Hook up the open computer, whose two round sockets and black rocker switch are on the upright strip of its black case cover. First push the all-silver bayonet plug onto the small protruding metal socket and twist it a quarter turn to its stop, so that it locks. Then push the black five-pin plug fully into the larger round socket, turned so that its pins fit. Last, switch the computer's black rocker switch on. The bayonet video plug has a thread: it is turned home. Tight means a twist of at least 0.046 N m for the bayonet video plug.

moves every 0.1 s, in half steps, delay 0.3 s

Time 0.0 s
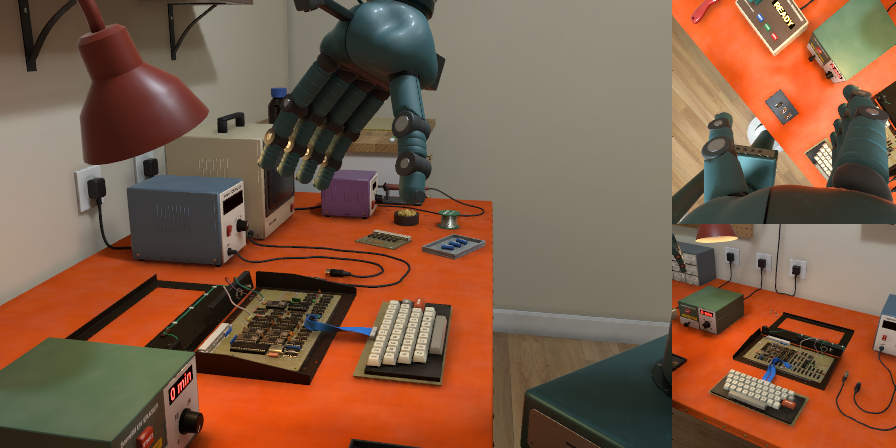C516 R503526390471591471435504575126t500424645i535574647m512574647r488574647l465574647

hold
Ri500503499l500503499
Ri500511495l500511495
Ri500517491l500517491
Ri500519489l500519489
Ri500516489l500516489
Ri500512491l500512491
Ri500508493l500508493
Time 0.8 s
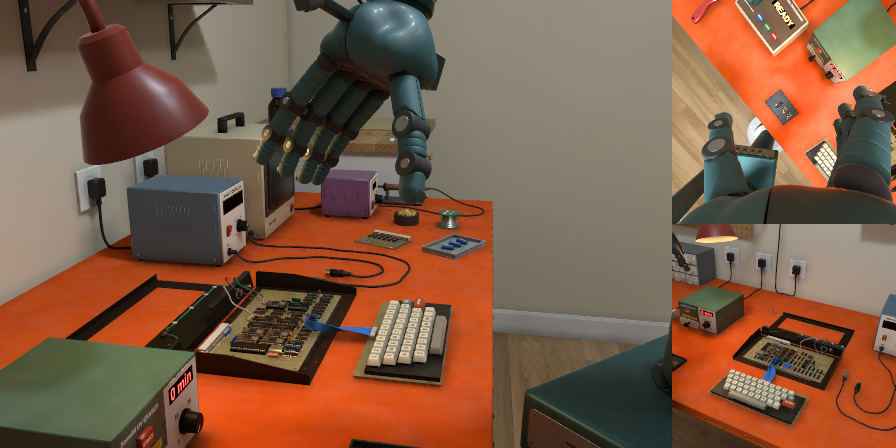C516 R503526390471591471435504576126t500424645i535586641m512574647r488574647l465586641

Ri500505496l500505496
hold
R500506513500502500500t500504500m500496500r500496500
R500514534500508503500t500507500m500493500r500493500
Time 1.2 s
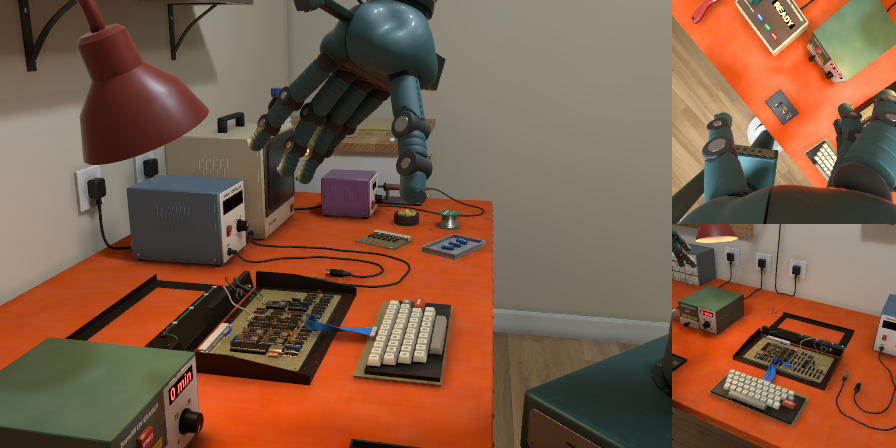C516 R503526390471591471435504576126t500424644i535601630m512574647r488574647l465601630

R499524561500512506500t500510500m500491500r500491500
R498532582500516506500t500510499m500490499r500490499
R499538595500520506500t500509499m500490499r500490499
R498538598500520506500t500508500m500490500r500490500
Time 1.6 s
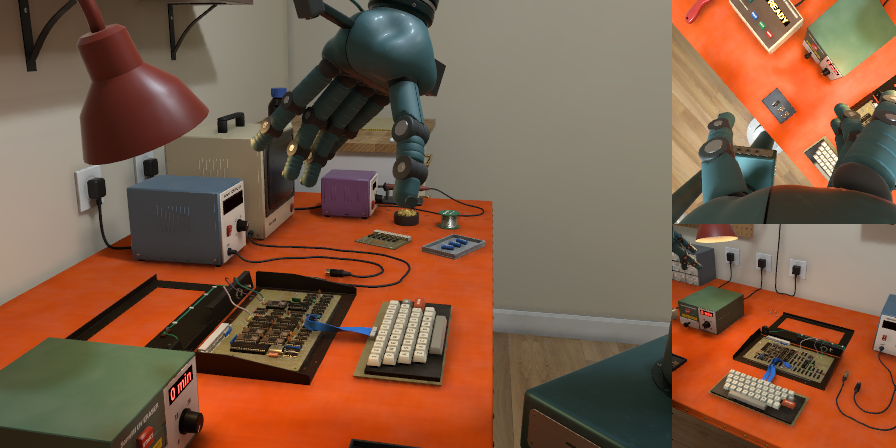C516 R503528395469591472437503578121t500429645i535603629m512568647r488568647l465603629

R498538598501520507500t500507500m500490500r500490500
R498540598501520507500t500507499m500494500r500494500
R499540595501520507500t500507499m500495500r500495500
R499540595500520506500t500506500m500499500r500499500
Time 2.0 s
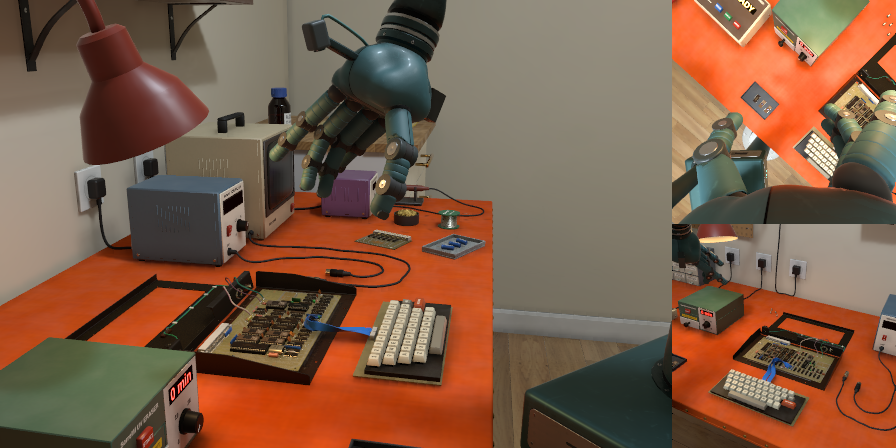C516 R502536415462589475448501585099t500439645i535603629m512555647r488555647l465603629

R499538595500520506500t500506501i500497502m500491500r500491500l500497502
R498540598501522507500t500499500i500499500m500499500r500499500l500499500
R498540598501522507500t500501499i500501499l500501499
R497540596501520507500t500503500i500502499m500499500r500499500l500502499
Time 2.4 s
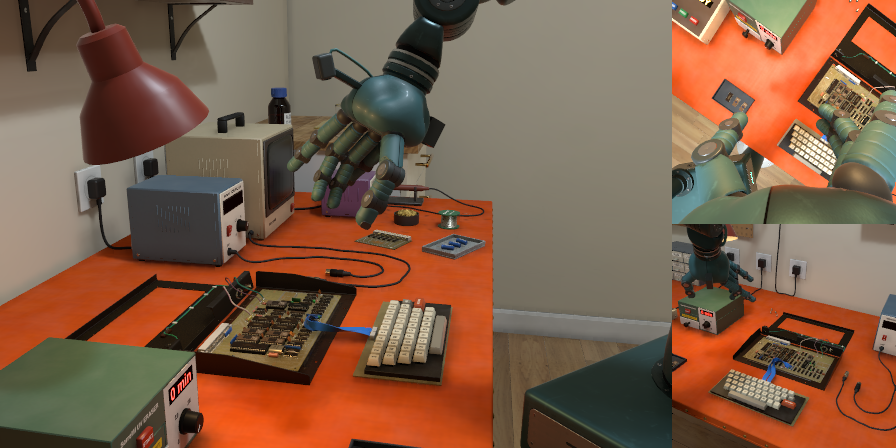C516 R502544435455587481461500592087t500445645i535603629m512550646r488550646l465603629

R497538596500520506500t500503500m500502500r500502500
R497538596500520506500t500503500
R498538598501520507500m500502500r500502500
R497540596501520507500
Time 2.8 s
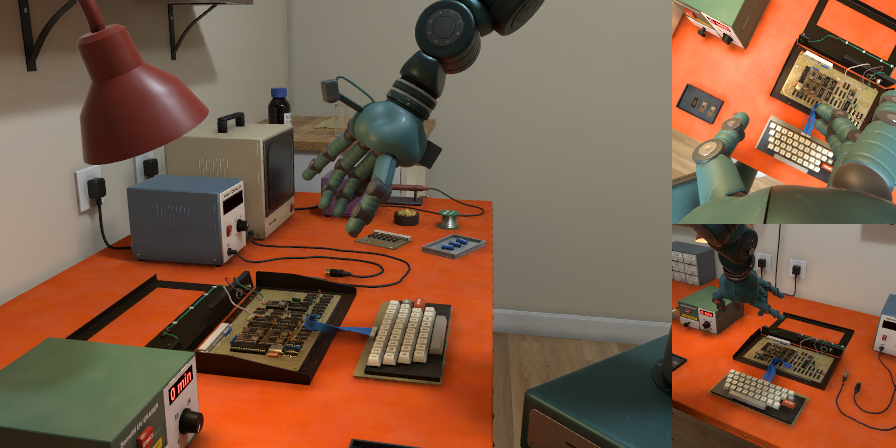C516 R502552455448584488474498597083t500446645i535603628m512547647r488547647l465603628

R497540596501522507500
R499540595500522506500
R499538595500520506500
R497538596501520507500
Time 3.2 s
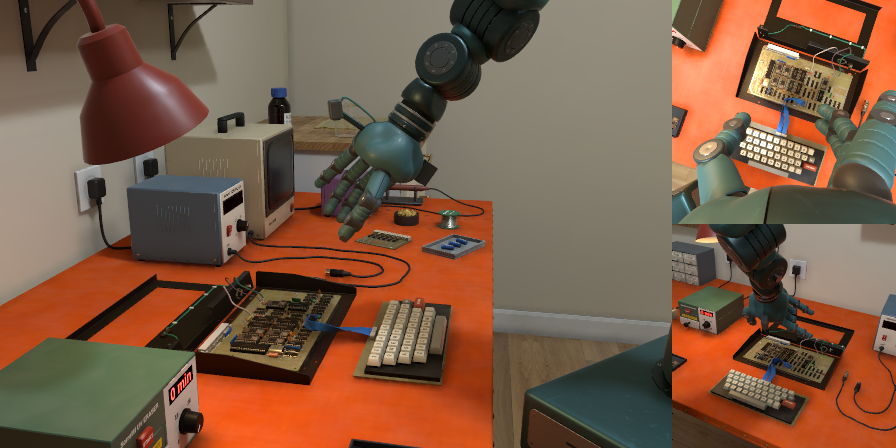C516 R501561476443582495489498599082t500448645i535603629m512549647r488549647l465603629

R497538596501520507500
R498540598501520507500
R497540596501520507500
R497538593500520506500
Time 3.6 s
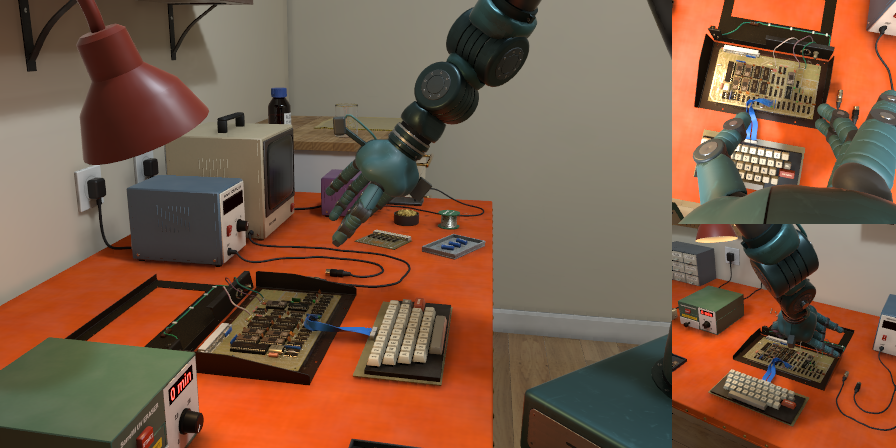C516 R501568496439579503503498600082t500448645i535603629m512549647r488549647l465603629

R498536588500520506500
R499532577500518506500
R499524561501514504500
R499518545501510504500
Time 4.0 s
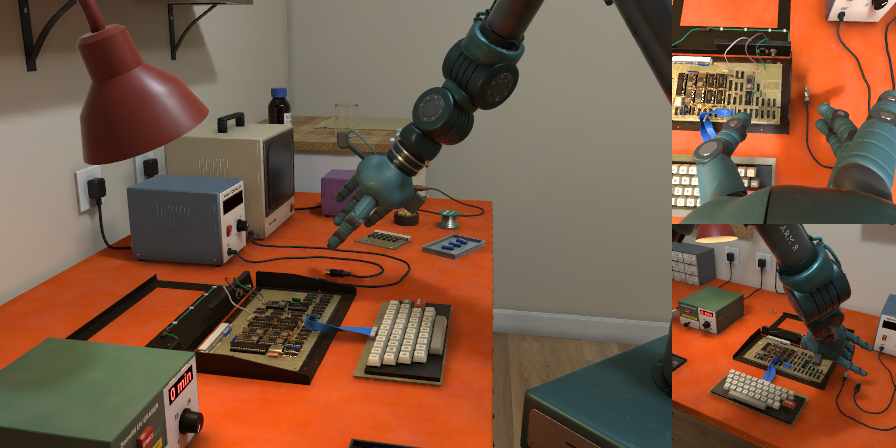C516 R501577516437576512517500598082t500449645i535603629m512549647r488549647l465603629

R499510530
hold
hold
hold
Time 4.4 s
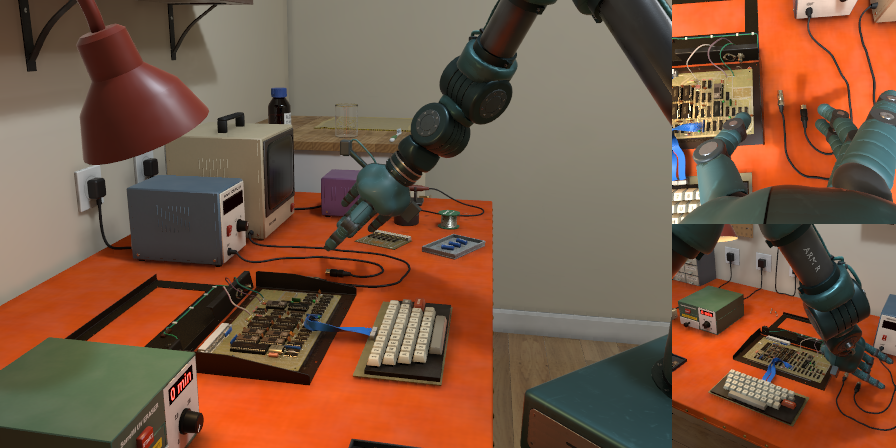C516 R501582528435574517526500596082t500449645i535603629m512549647r488549647l465603629

hold
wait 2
R493506504502498493500
R486512509503494485500
R479516515504492476500
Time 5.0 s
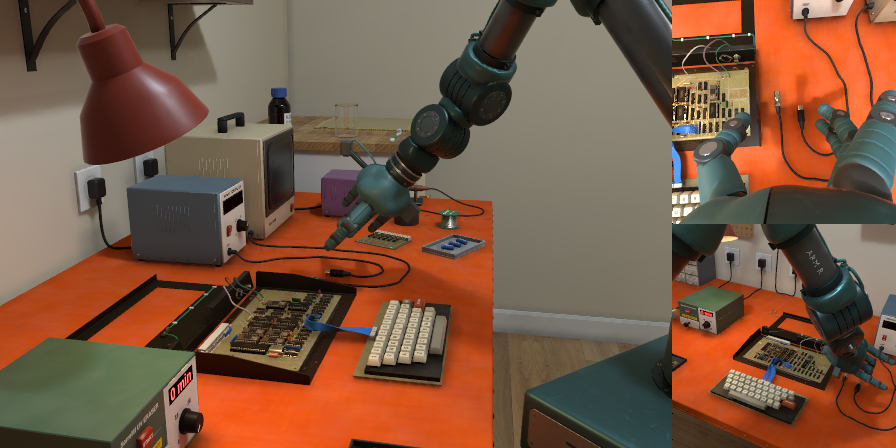C516 R500582529435574518526500596082t500449645i535603629m512549647r488549647l465603629

R474518519505490472500
R471522519506488469500
R471524519506486469500
R471522519506486469500
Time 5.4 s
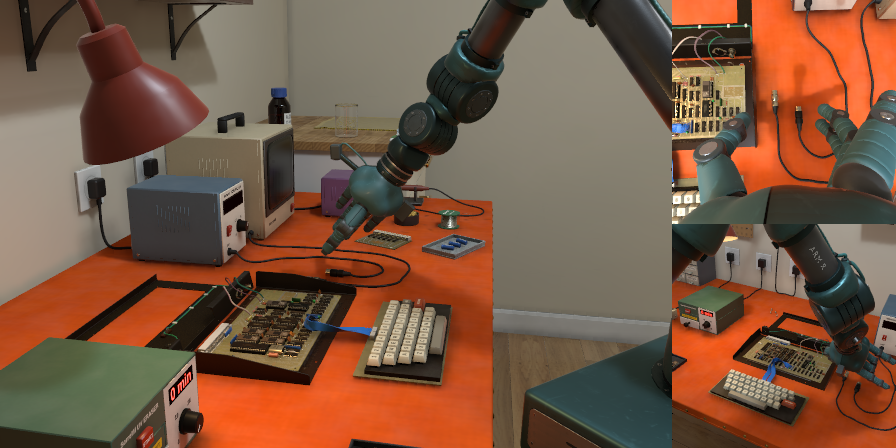C516 R498584531442580517523496597082t500449645i535603629m512549647r488549647l465603629

R471524519504488471500
R478532514505492478500
R485542507503494485500
R494542502
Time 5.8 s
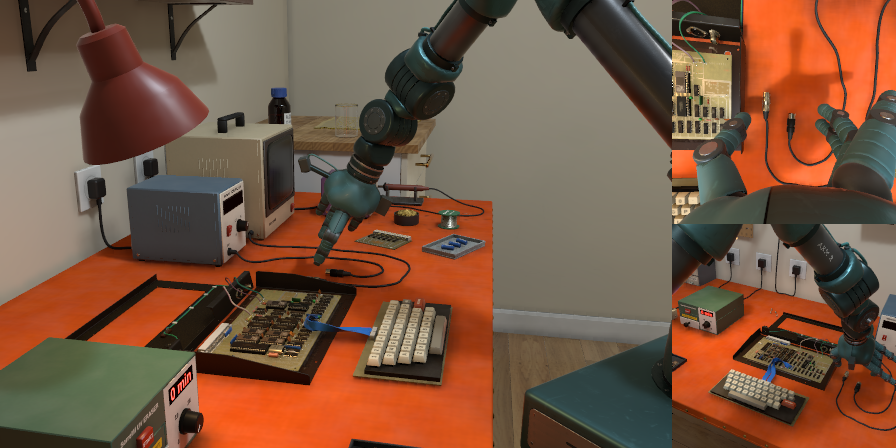C516 R493589535459590515512489599082t500449645i535603629m512549647r488549647l465603629

R498532501
R500518500
hold
R500500500502500499500
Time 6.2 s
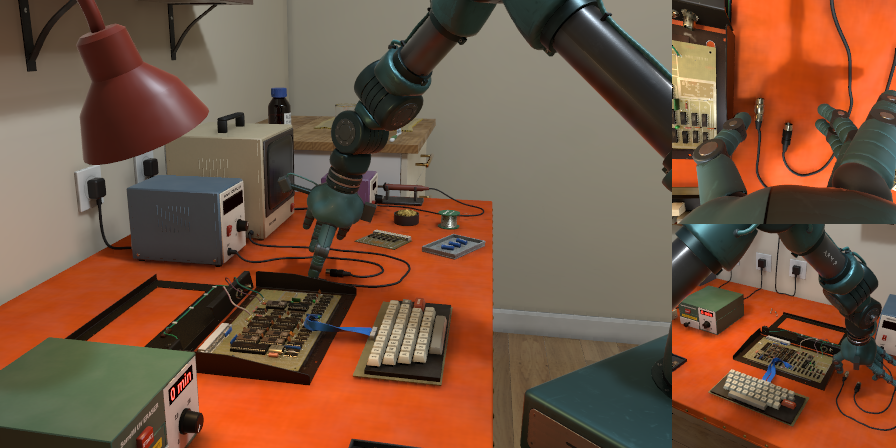C516 R489596537470594514505487599082t500449645i535603629m512549647r488549647l465603629

hold
hold
R500502503t500504500m500496500r500496500
R498504501t500507497m500493497r500493497
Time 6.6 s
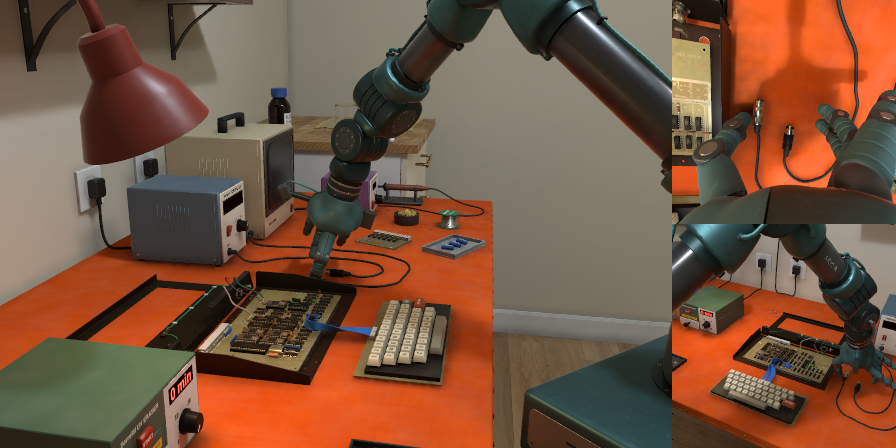C516 R489599537470594515505486599082t500449645i535603629m512549647r488549647l465603629

R498506501t500510492m500490492r500490492
R500508500t500510490m500489488r500489488
R500508500t500508490m500490487r500490487
R500506500t500508489m500491492r500491492
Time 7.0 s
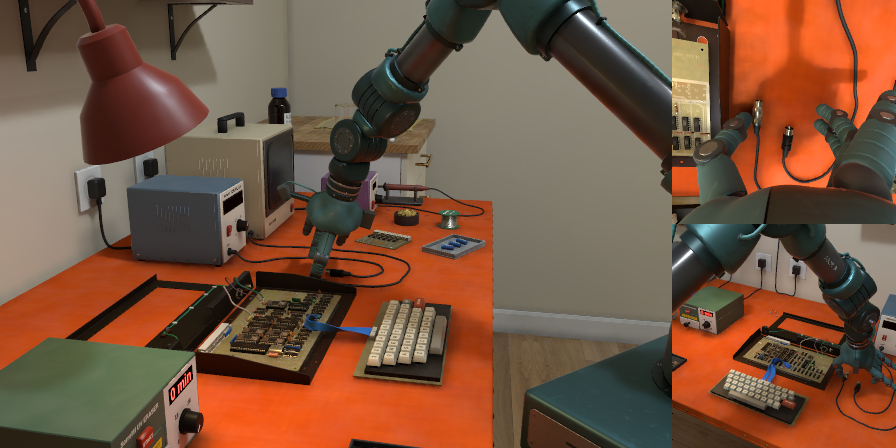C516 R489599537470594515505486599076t500451644i535603629m512545646r488545646l465603629

R498506501t500510492m500491496r500491496
R498506501m500490499r500490499
R498506501t500505497m500494499r500494499
R498506501t500504500m500495500r500495500
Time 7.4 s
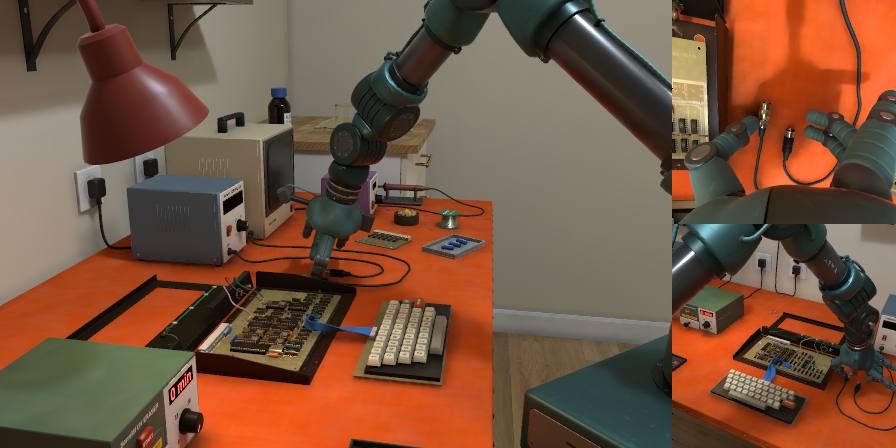C516 R489600537470594515505486599051t500462634i535603629m512531632r488531632l465603629

R498506501t500506502
R498506501t500505501m500499499r500499499
R500504500t500506500i500498502m500498499r500498499l500498502
R500504500t500505499i500497503m500497499r500497499l500497503
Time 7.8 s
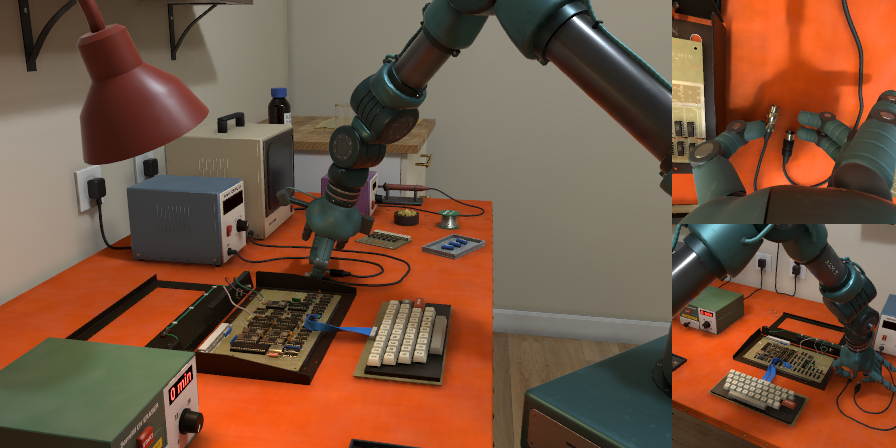C516 R489602537470594515505486599034t500470626i535603629m512523631r488523631l465603629

Rt500505499i500496503m500497499r500497499l500496503
R500502500t500505498i500496503m500497499r500497499l500496503
Rt500500501i500503497m500502501r500502501l500503497
hold
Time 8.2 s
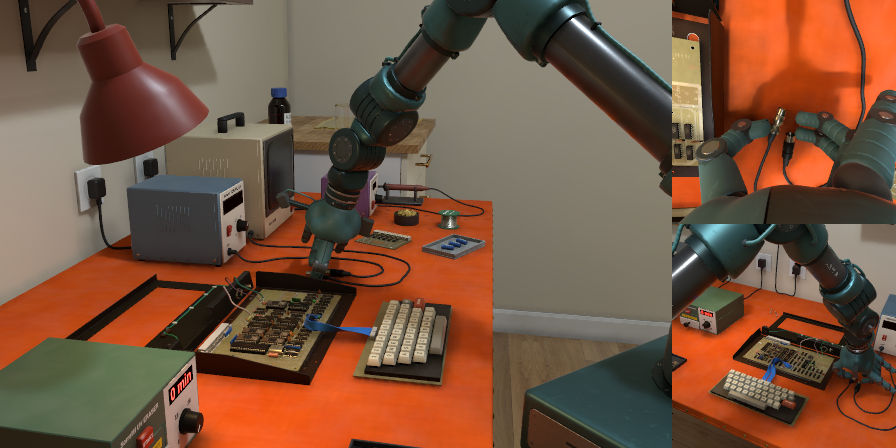C516 R489603537470594515505486599026t500476628i535601631m512520630r488520630l465601631

hold
hold
R500502500
hold
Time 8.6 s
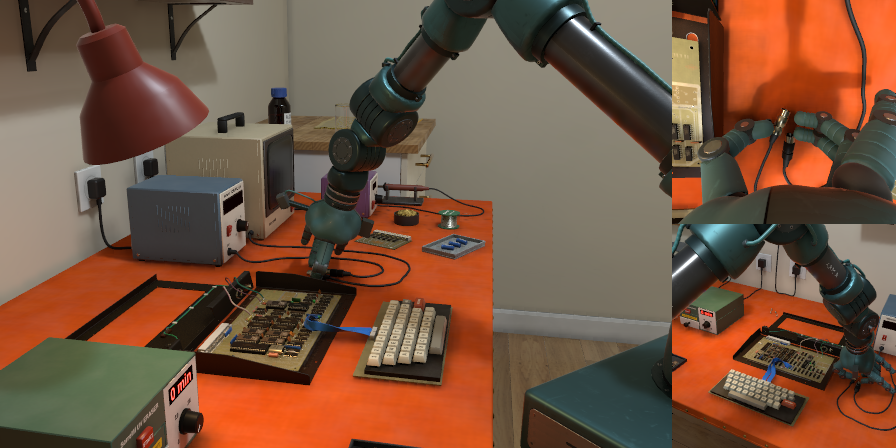C516 R489603537470594515505486599024t500478628i535601631m512520630r488520630l465601631

hold
hold
hold
R500500500500506500500
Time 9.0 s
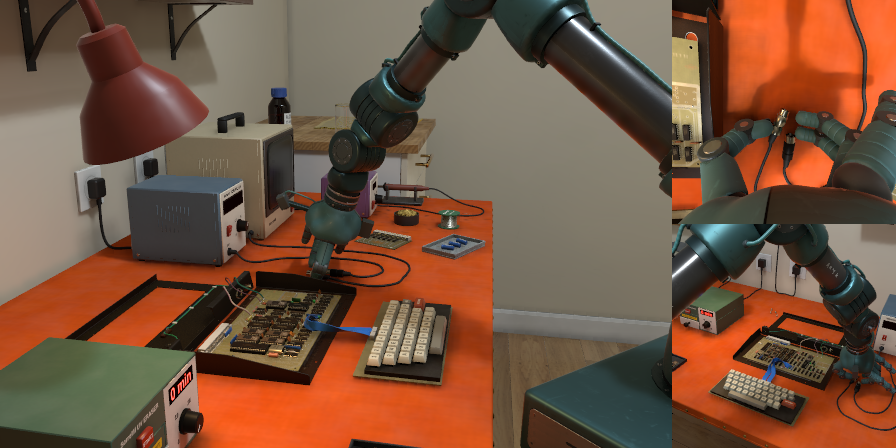C516 R489603537470594515505486599025t500477628i535602629m512521631r488521631l465602629

R497500500500514500500
R494502500500520500500
R493502501500524500500
R493504501500528500500
R493502501500526500500
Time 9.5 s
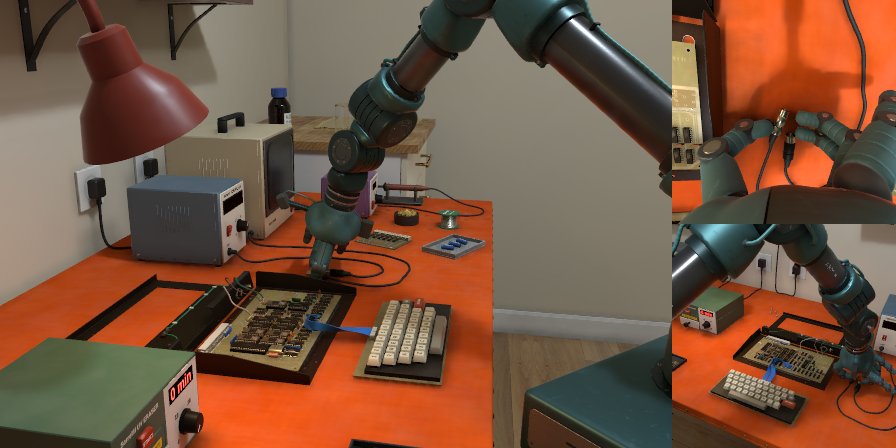C516 R489603537471594517510486598025t500477628i535602629m512521631r488521631l465602629

R499502498500516500500
R506502498
R510502499500502500500
R510500499
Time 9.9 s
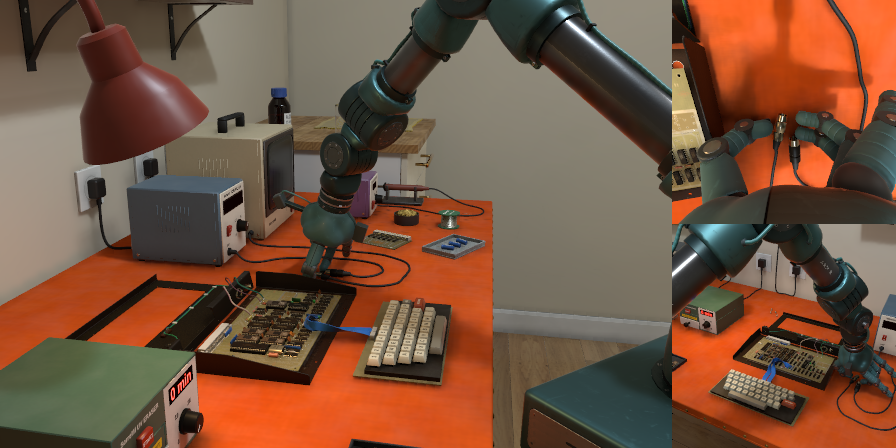C516 R487604538474594521528486595025t500477628i535602629m512521631r488521631l465602629

R507502499
hold
hold
Rt500502500m500498500r500498500
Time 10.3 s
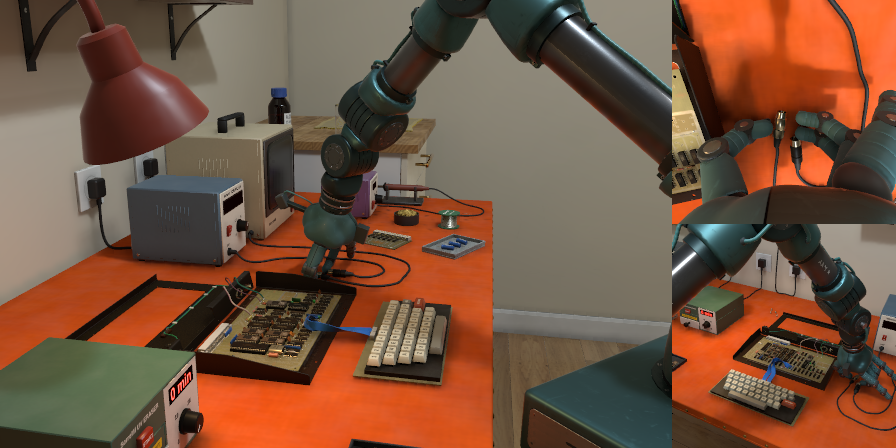C516 R489604537475594522531486594025t500477628i535602629m512521631r488521631l465602629

Rt500505500m500495500r500495500
hold
Rt500504500m500495500r500495500
Rt500503500m500495500r500495500
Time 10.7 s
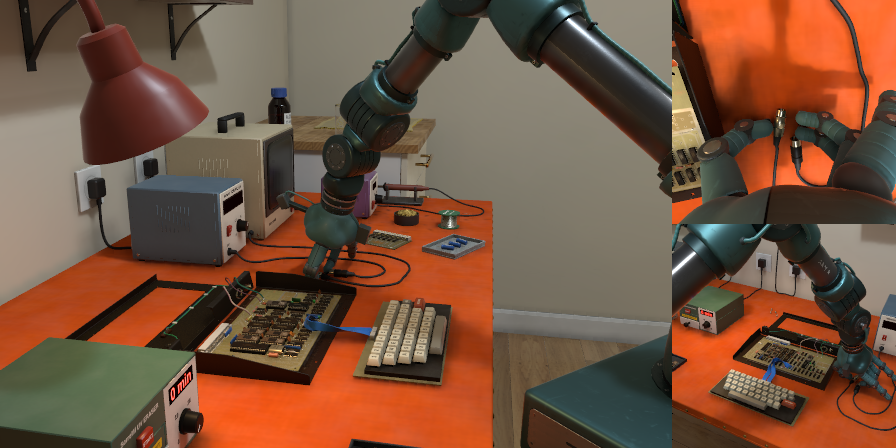C516 R489604537475594522531486594025t500478628i535602629m512521631r488521631l465602629

Rt500503500m500495500r500495500
Rt500498500m500495500r500495500
Rm500495500r500495500
Rm500501500r500495500
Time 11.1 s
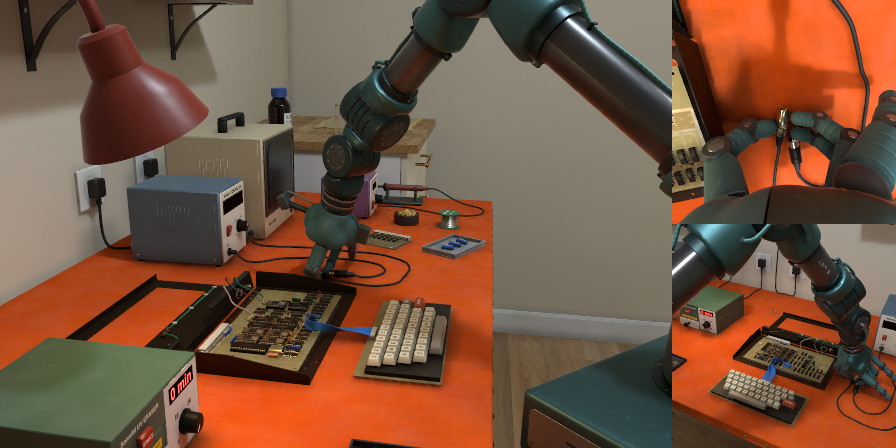C516 R489604537475594522531486594015t500482628i535602629m512515631r488515631l465602629

R500502500m500501500r500495500
Rr500498500
Rt500503499i500499501m500497499r500499499l500499501
R499504498t500505499i500495504m500496499r500499499l500495504
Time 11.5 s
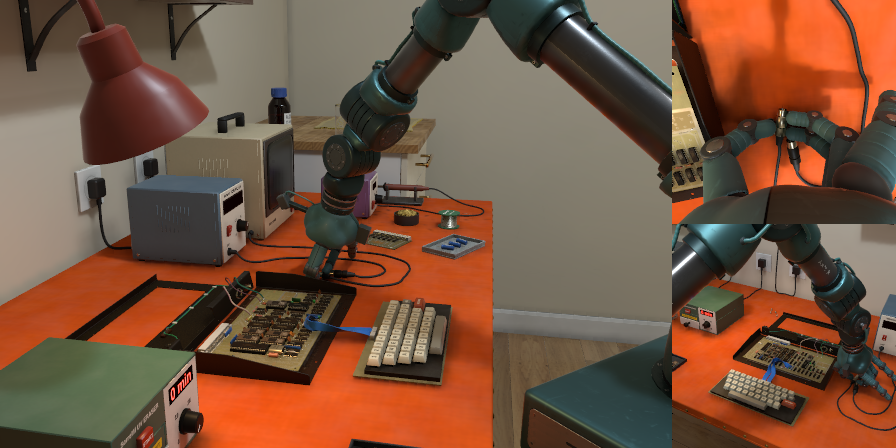C516 R489604537475594522531486594011t500481628i535602629m512510631r488509631l465602629

Ri500494505l500494505
Ri500494505m500497499r500498499l500494505
Ri500494505l500494505
Ri500493505l500493505
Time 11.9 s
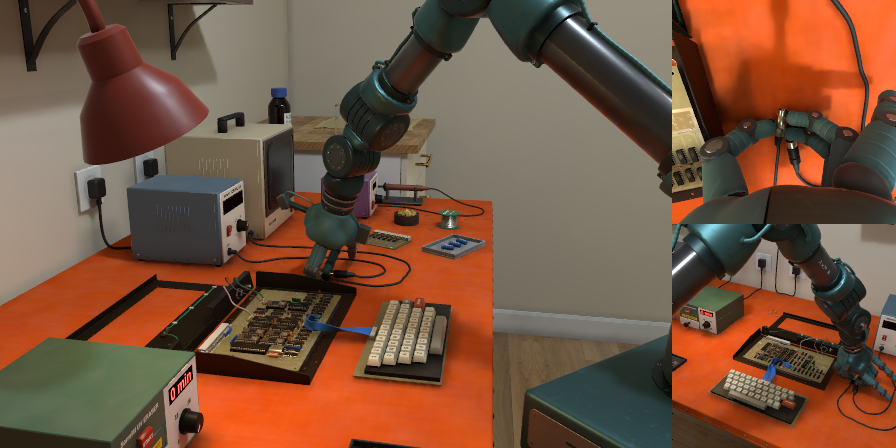C516 R489604537475594522531486594010t500481628i535601630m512510630r488508630l465601630

Ri500493504l500493504
Ri500493504l500493504
Ri500493504l500493504
hold
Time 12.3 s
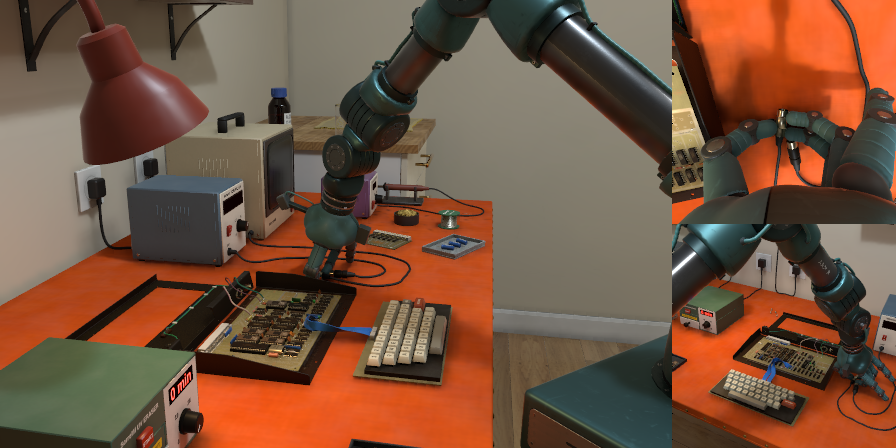C516 R489604537475594522531486594009t500482628i535593637m512510631r488508630l465593637

Ri500495503
hold
hold
R500492500t500505497i500501500m500495497r500496498
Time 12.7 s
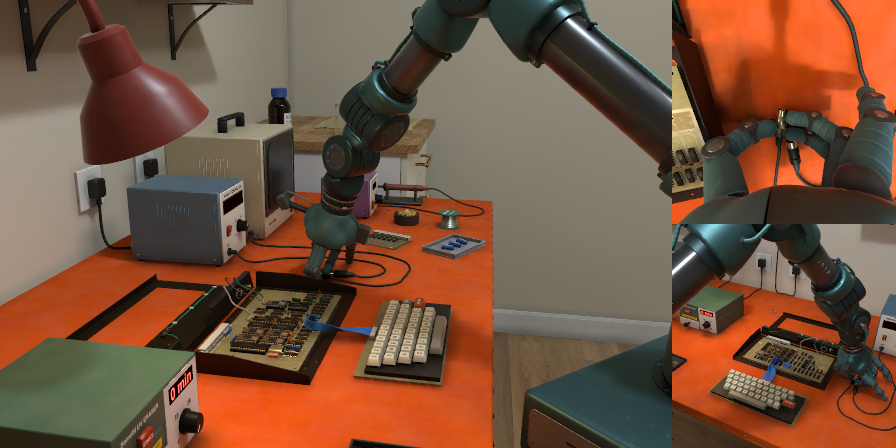C516 R489604537475594522531486594009t500482628i535585641m512510631r488508630l465591638

R500484500t500508496i500499500m500492496r500494497l500494504
R500472500i500498501l500493504
R500464500t500506498i500497501m500494497r500495498l500493504
R500460500i500497501l500493503
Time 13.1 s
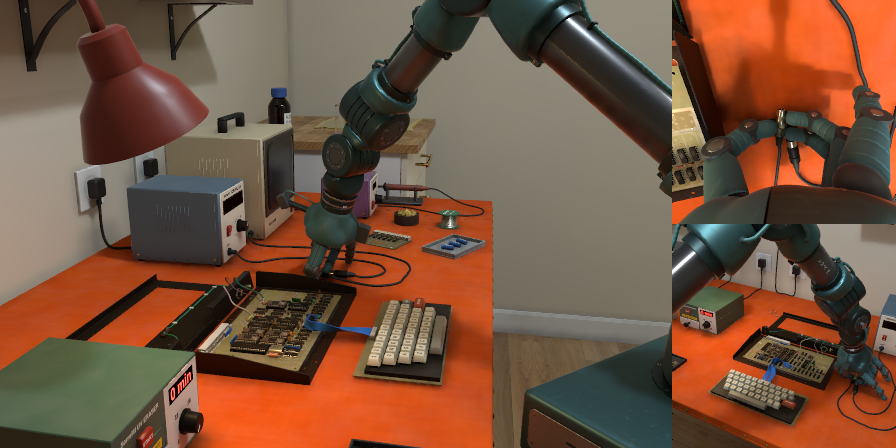C516 R489603537475594522531486594008t500482628i535583643m512510631r488508630l465588640

R500462500i500497501
R500474500l500497501
hold
hold
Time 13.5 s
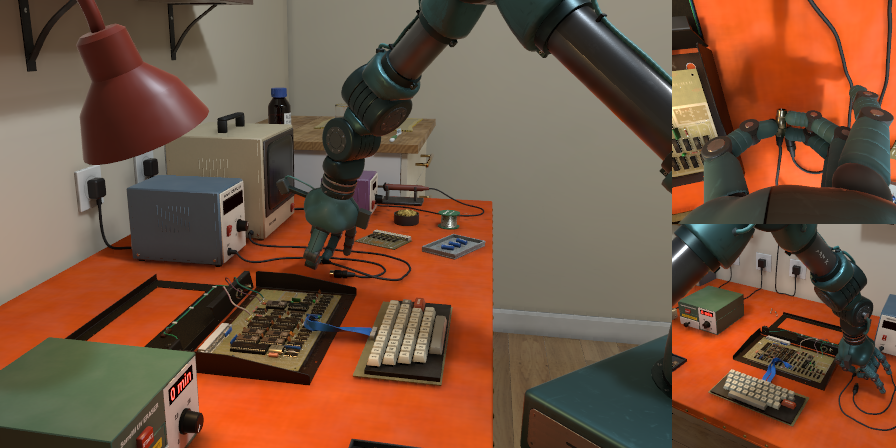C516 R489596537475594522531486594008t500483628i535579644m512509631r488508631l465580644

R488494489500496494500
R474488475503492487500
R460484458506486479500m500493496r500494497
R455484449507484474500m500494496
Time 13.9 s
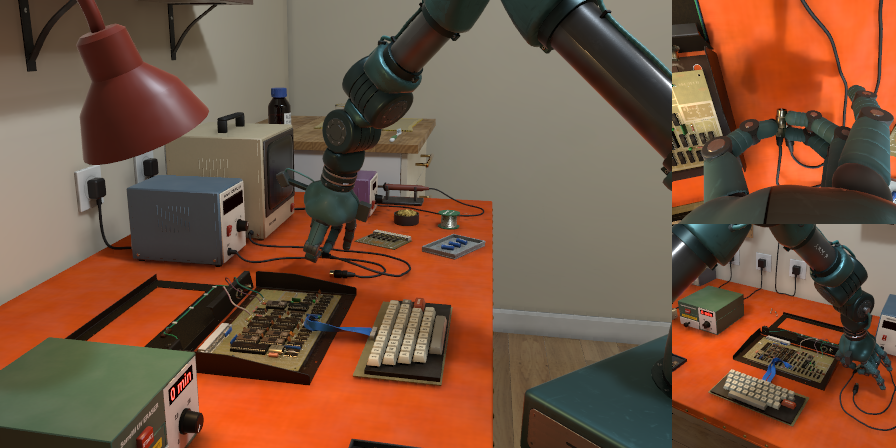C516 R489594537475594522531486594008t500483628i535578645m512509631r488508631l465578645

R447492443507482471500
R446502441507484471500
R444510440507484474500
R447510443505486475500
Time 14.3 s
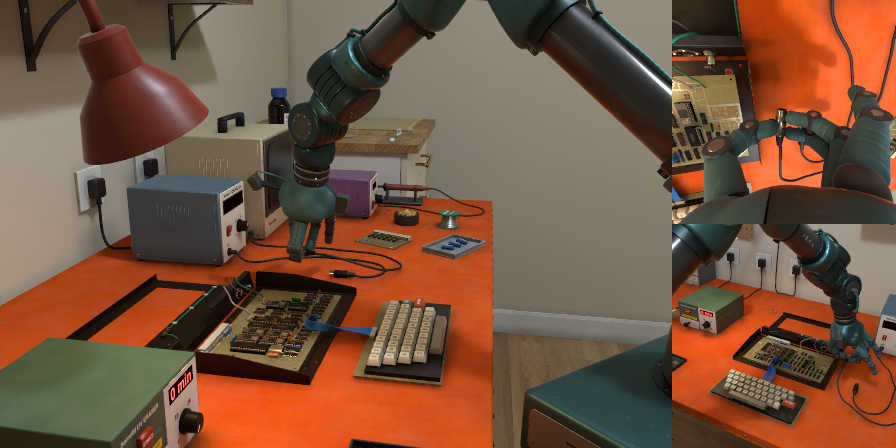C516 R481590528487596524518479596008t500483628i535578645m512509631r488508631l465578645

R459520454506488479500
R471530469504492486500
R486532486502496493500
R495528497
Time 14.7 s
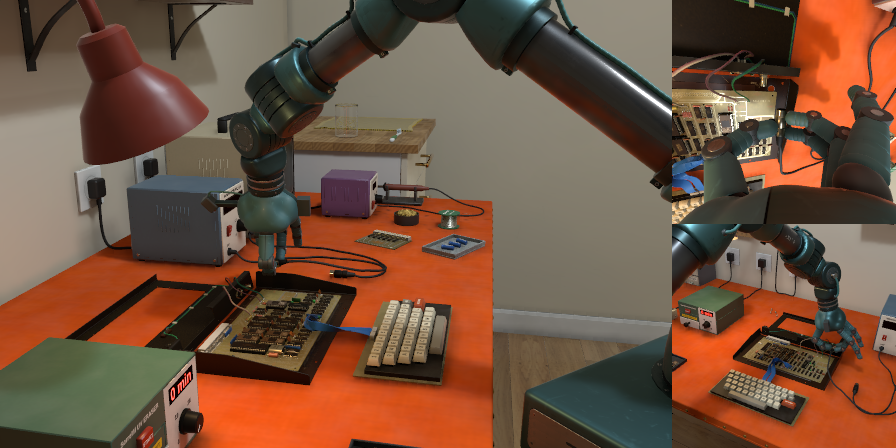C516 R470592516503596527503473596008t500483628i535578645m512509631r488508631l465578645

R500518500
hold
R500500500
hold
